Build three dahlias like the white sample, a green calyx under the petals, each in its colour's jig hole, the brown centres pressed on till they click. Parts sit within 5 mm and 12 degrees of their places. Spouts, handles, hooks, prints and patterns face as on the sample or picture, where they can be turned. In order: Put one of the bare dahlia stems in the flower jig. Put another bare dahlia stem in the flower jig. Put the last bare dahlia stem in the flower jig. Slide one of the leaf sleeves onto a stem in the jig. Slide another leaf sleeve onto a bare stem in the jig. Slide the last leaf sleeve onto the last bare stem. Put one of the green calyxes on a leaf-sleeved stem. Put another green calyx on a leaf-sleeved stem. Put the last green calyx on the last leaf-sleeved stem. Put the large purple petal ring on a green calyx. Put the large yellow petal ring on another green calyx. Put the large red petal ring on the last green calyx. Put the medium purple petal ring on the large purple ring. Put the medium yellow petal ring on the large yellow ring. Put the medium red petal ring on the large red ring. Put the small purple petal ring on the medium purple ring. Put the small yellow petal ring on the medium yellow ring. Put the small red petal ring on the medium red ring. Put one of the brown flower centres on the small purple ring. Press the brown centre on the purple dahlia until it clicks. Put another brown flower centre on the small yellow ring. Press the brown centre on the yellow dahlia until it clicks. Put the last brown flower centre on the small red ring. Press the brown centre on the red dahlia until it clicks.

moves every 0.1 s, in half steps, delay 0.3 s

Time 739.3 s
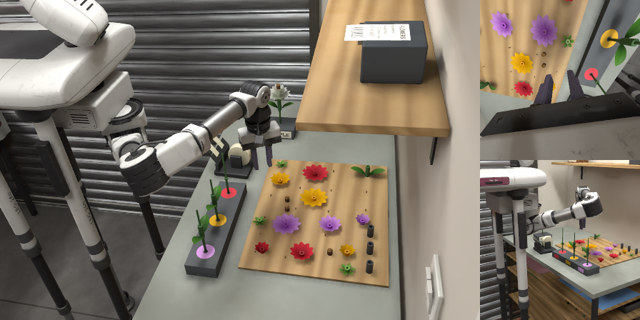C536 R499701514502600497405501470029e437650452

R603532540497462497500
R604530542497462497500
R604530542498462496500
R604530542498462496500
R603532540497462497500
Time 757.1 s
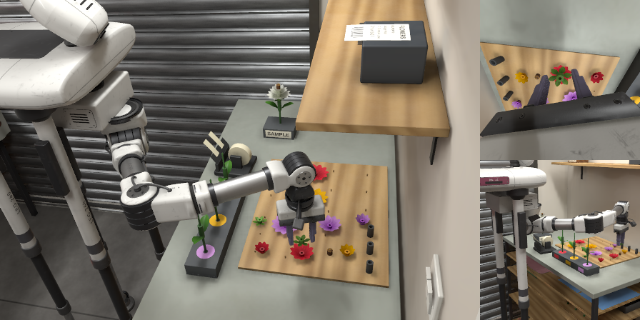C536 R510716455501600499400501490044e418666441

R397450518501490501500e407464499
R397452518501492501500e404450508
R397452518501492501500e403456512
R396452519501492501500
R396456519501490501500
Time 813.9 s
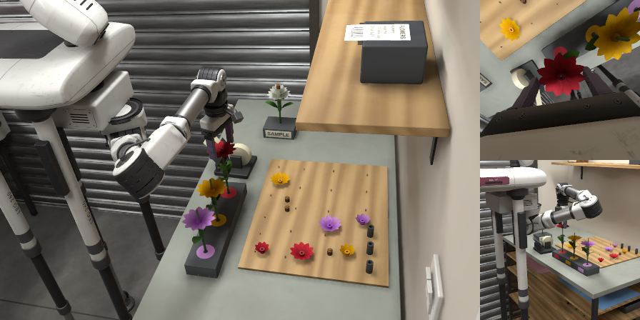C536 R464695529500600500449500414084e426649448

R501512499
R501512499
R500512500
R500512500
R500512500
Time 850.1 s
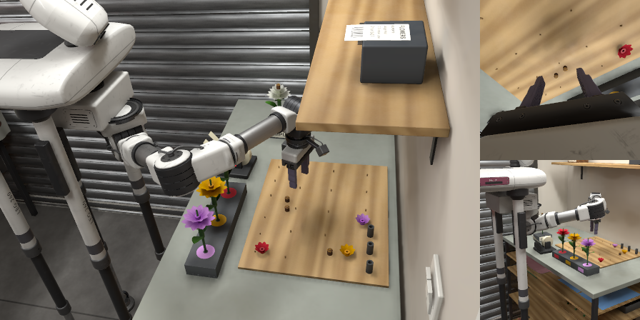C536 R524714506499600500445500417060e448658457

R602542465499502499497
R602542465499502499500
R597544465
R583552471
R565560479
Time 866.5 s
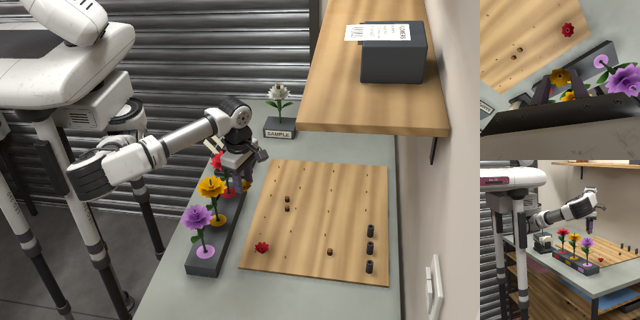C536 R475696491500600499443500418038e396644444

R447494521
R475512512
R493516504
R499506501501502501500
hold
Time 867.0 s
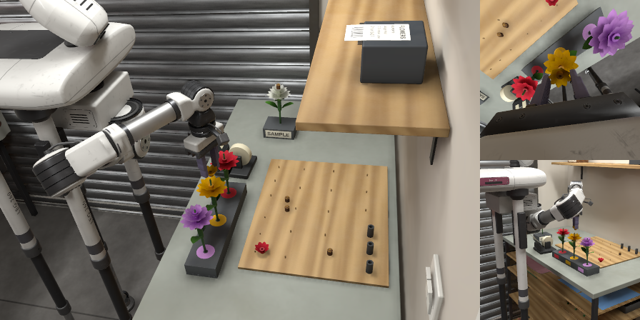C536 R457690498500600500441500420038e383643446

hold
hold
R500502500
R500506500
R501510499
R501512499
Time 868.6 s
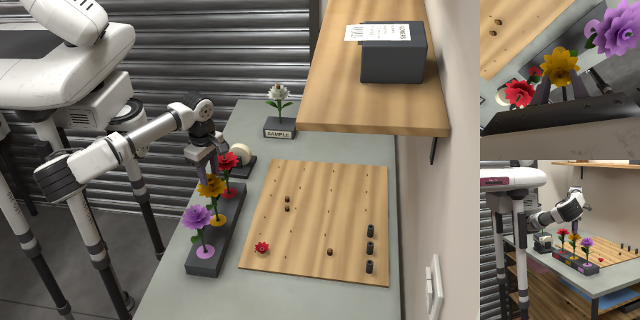C536 R457697498499600500440500420038e383646445

R500500500500500500500
hold
hold
hold
hold
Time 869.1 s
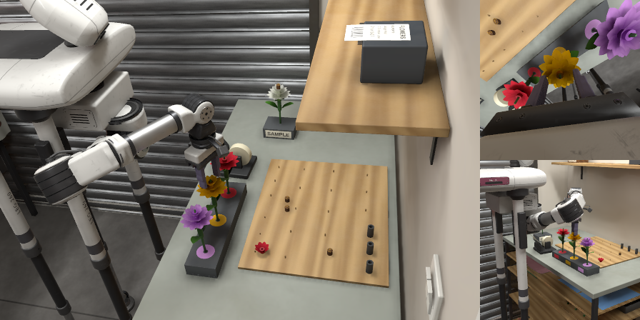C536 R457698498499600500440500420053e383646445

hold
R500488500
R503476497
R517472485500504500500e504486504
R536482471500506500500e514486503
R556514456500510500500e525498497
R565546446500512500500
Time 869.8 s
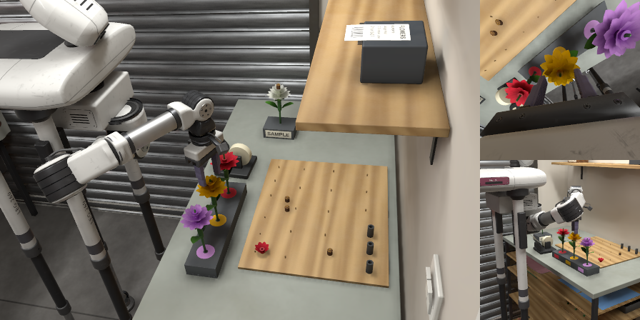C536 R458694497499600500440500420053e384645445

R568568443499512499500
R567576445499512499500
R564580448499512499500
R561584451499512499500
R558588453499510499500
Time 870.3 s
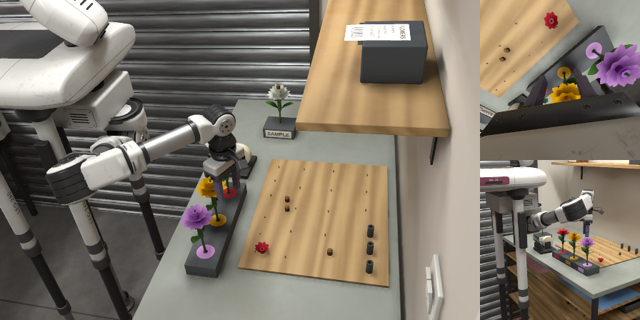C536 R473705484499600500432500426053e392648443

R554590458500510497500
R543590464
R531586474499506499500
R517568488
R507544496
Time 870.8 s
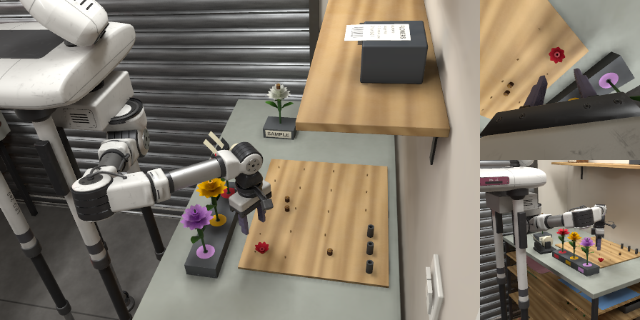C536 R486727472500600500426500433053e402659440

R503520500
R500506500
hold
hold
hold
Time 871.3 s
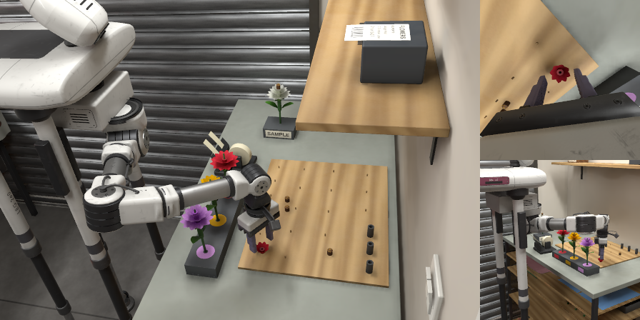C536 R489737470500600499425500434053e405664439

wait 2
R500502500
R500506500
R500510500
R500512500501498499500
R500512500
R500512500
R500510500500500500497
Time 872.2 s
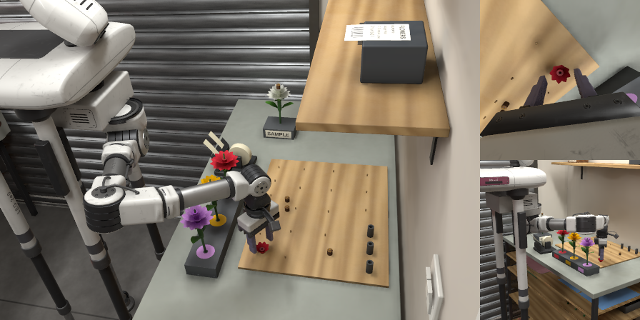C536 R488738470500600499425500434053e405665439

R500508500
R500506500
hold
R500502500499500501497
hold
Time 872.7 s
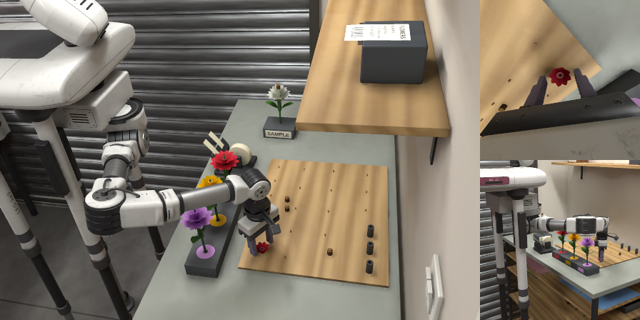C536 R488741470501600500426500433053e405667439

R500500500500500500497
hold
R500498500500500500497
R500500500
R500500500500500500497
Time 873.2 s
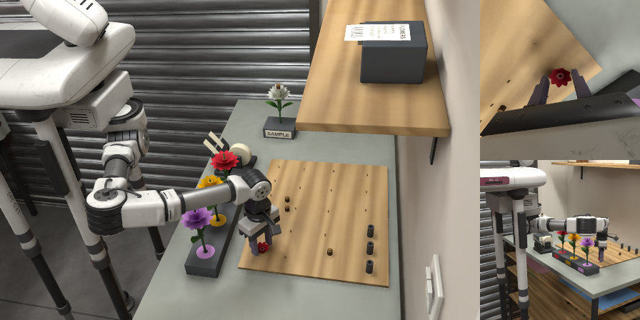C536 R488741470500600500426500433044e405667439

hold
R500500500500500500497
hold
hold
hold
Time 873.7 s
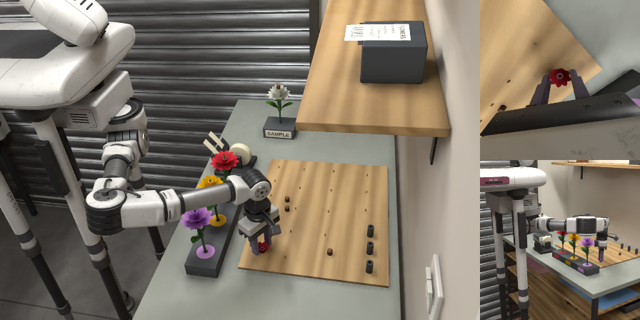C536 R488741470500600499426500433038e405667439

R500488500
R500474500
R500450508
R499432521500498500500
R500422544500496500500
R497422564501494501500
R495426578501492501500
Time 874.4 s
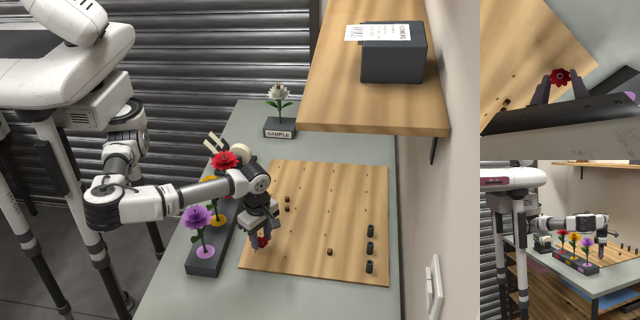C536 R488732472500600499426500433038e405662440

R491430582500492500500
R485432582500492500500
R478432581500494500500
R472434581501492501500e524478512
R466438581501492501500e528496508
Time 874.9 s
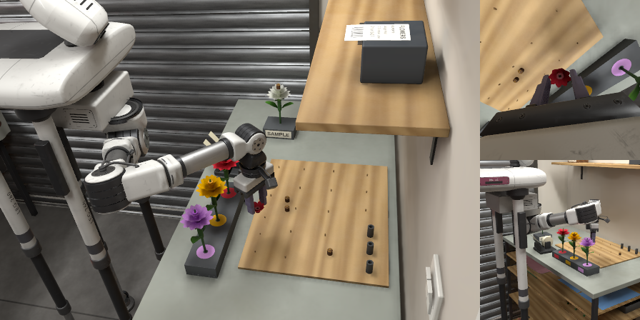C536 R487713491500600500430500428038e410651443

R462442580501492501500e527490509
R456444577500492500500
R448444578500492500500
R442450575501492501500e523482514
R442460566501492501500e533504509
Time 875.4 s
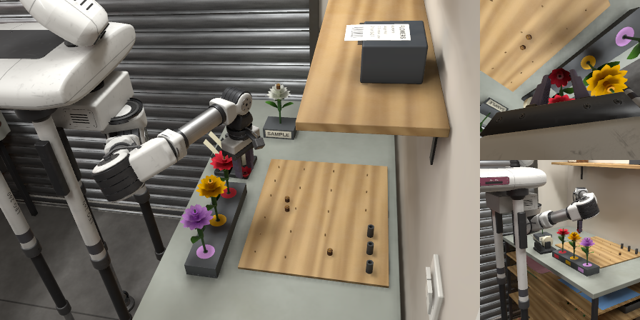C536 R479698511500600500435500424038e416646446

R449474556501492501500e530504509
R464498538
R482514519
R494516506
hold
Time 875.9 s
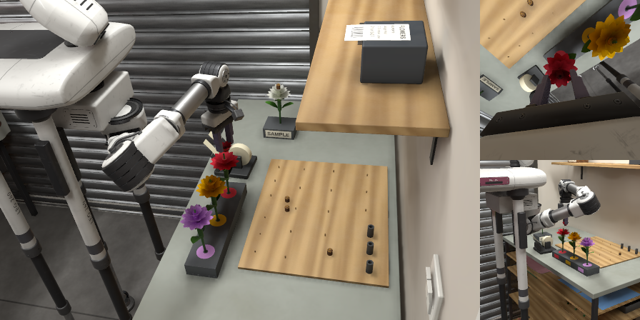C536 R466689527500600500440500420038e422643449

hold
hold
R501502499
R501506499
R501510499
R500512500
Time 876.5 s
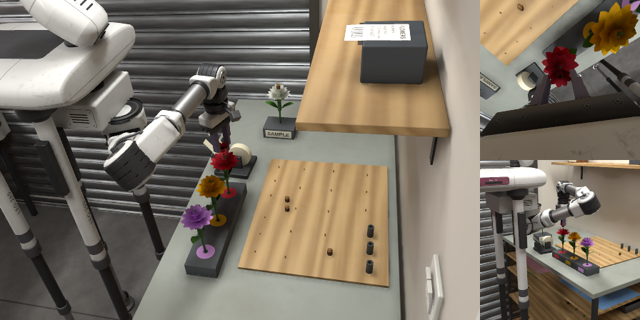C536 R465691528500600500440500420038e422644449

R500512500
R499512501
R497512500
R496512502
R496510502
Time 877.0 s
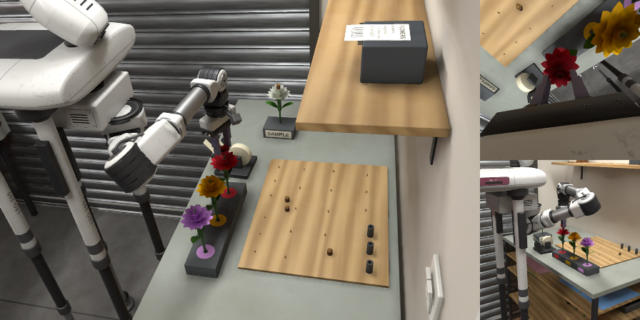C536 R465694528500600500440500420038e422645448

R497510503
R499510501
R499512501
R499508499500500500515
R500504500
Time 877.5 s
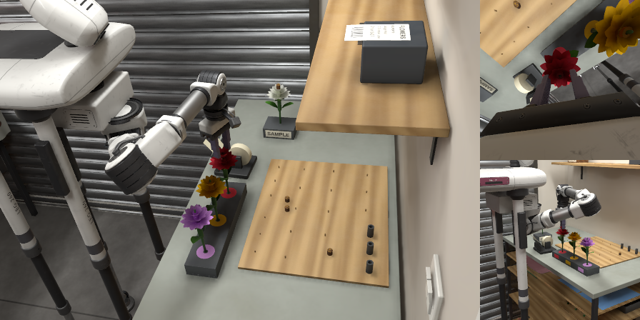C536 R464697528500600500440500420038e422646448

hold
hold
hold
hold
hold
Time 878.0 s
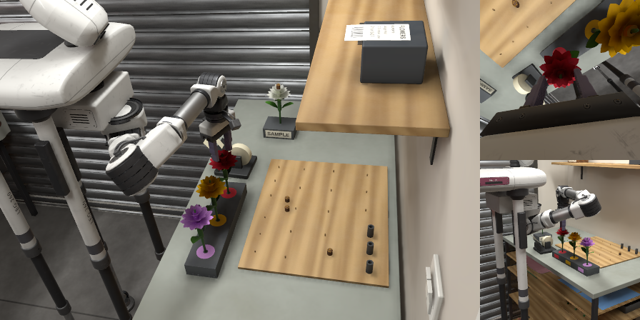C536 R464698528500600500440500420053e423646448

hold
R500488500
R503476497
R519470483500498500500
R537478467500498500497
R557502449500496500500
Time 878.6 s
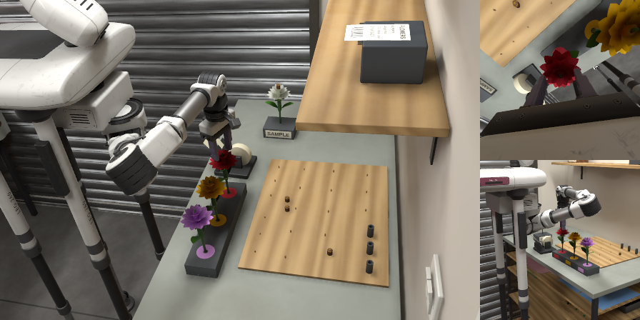C536 R465696528500600500440500420053e422645448

R569526439
R578542433499496499500e501534487
R579544432499496499497
R578544433499496499500
R578546433499496499497
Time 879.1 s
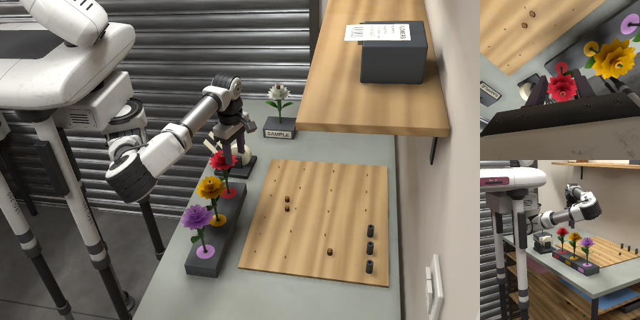C536 R478698515499600501442500418050e422652446

R579546432499496499500
R579544432500496497497
R579544432500496497500
R578544433499496499497
R578544433499496499500
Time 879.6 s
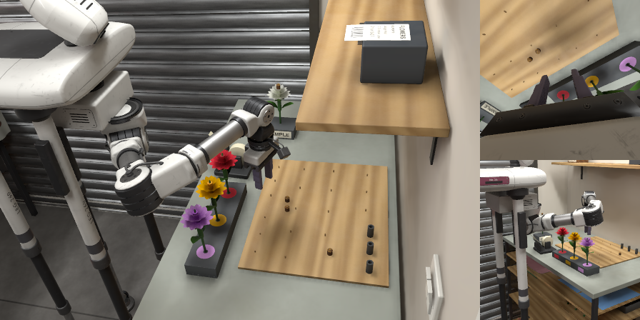C536 R498709498499600500445500416041e425660444

R581546433499496499497
R581546433499496499500
R579546432499496499497
R579544432500496497500
R576546435500496497497
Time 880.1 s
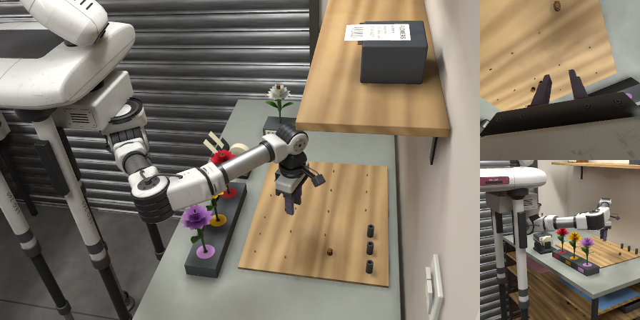C536 R517720481499600500448500415035e433667447

R565554446499496499500
R550562459
R531554477
R513538490
R504518498
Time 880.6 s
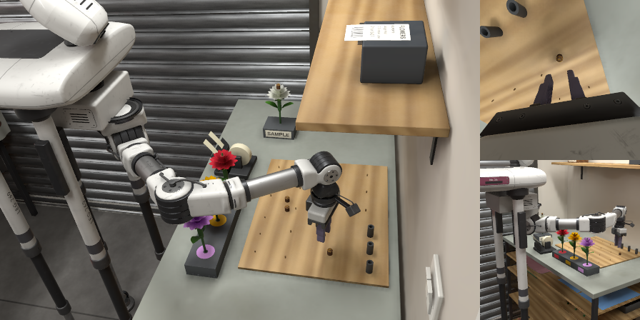C536 R533733466500600500451500413029e444674452

hold
hold
hold
hold
hold
hold
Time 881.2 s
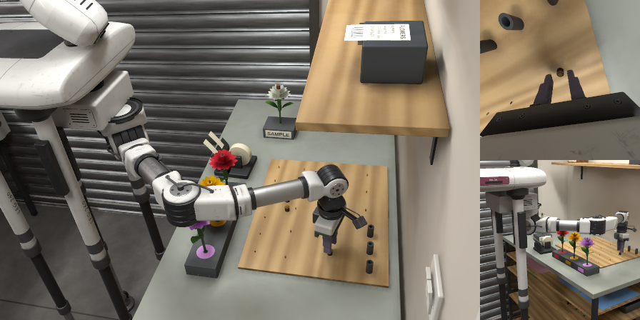C536 R535738464500600500451500413029e445677452

R500502500
R500506500
R500508500500498500500
R500510500
R500510500
R500510500
R500510500
R500508500
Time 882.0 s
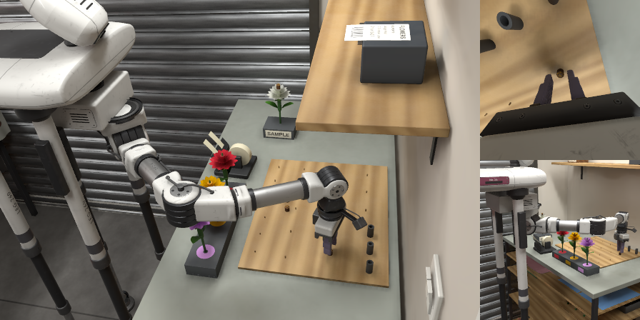C536 R535739464500600500451500413029e445678452

R500506500
hold
R500502500500500500471
R500500500
hold
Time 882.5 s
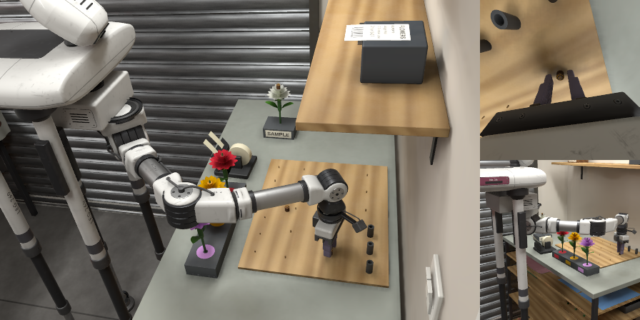C536 R535741464500600499451500413029e445679452

hold
hold
hold
hold
hold
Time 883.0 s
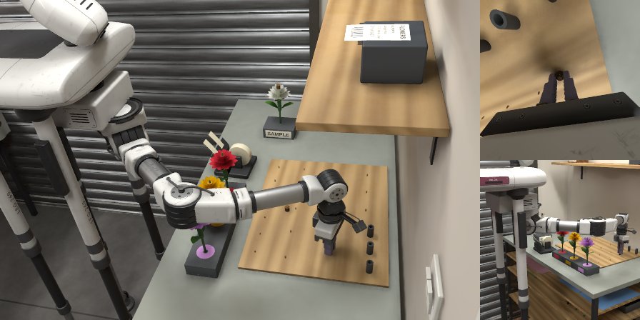C536 R535741464500600499451500413014e445679452

R500486500
R497470500
R483444500
R463428501
R435426501
R412434502501500501500
R398442502
R395444502
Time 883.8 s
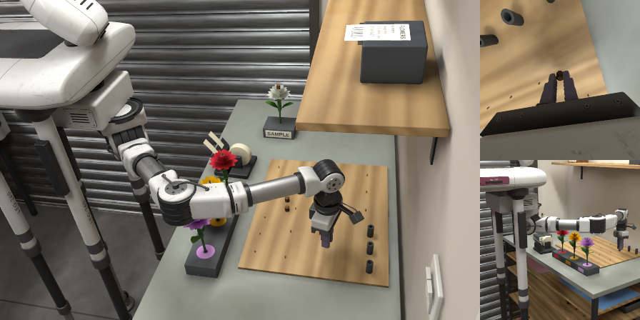C536 R530730464501600499451500413014e439671449

R394446504
R397444504
R395444502
R395444502
R394444504
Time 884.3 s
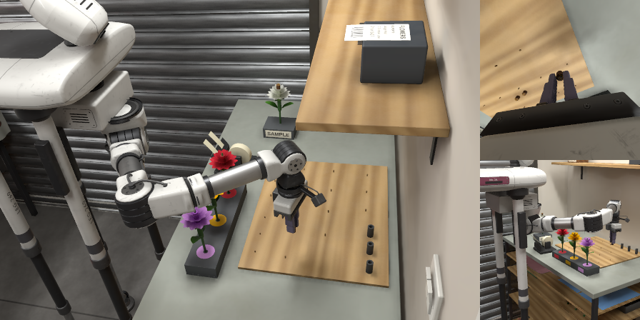C536 R505715465501600500451500413014e415664441

R395444502
R395446502e397456512
R394448504e393454519
R394448504e394466524
R394452504
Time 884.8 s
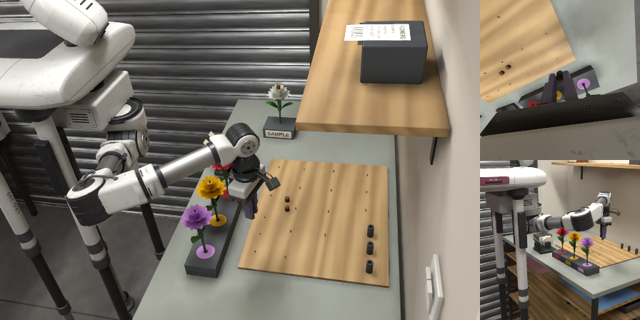C536 R479701467500600500451500413014e391657441

R398462502e402496528
R410476502e403478540
R441498501e433480533
R475518501e469494515
R497520500
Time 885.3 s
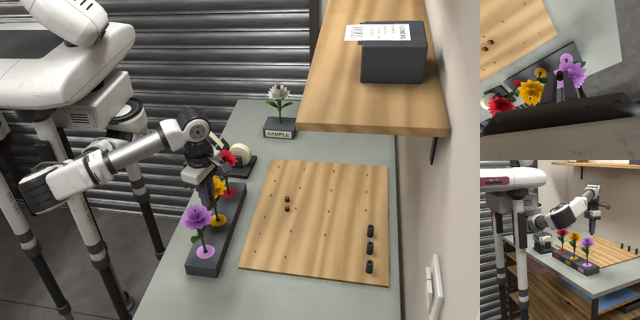C536 R453690468500600500451500413014e365651448

hold
hold
hold
hold
hold
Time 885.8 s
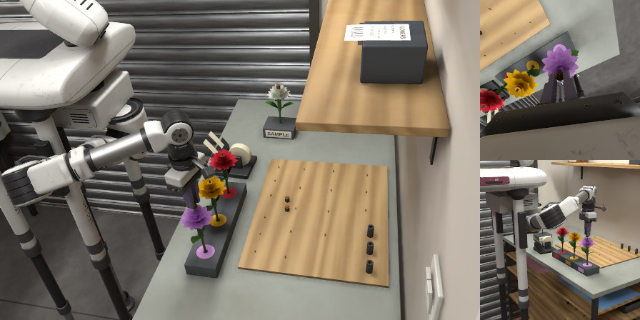C536 R448692468500600500451500413014e361650450

R500504500
R500508500
R500512500
R500512500
R501510499
R504508496
R507506496
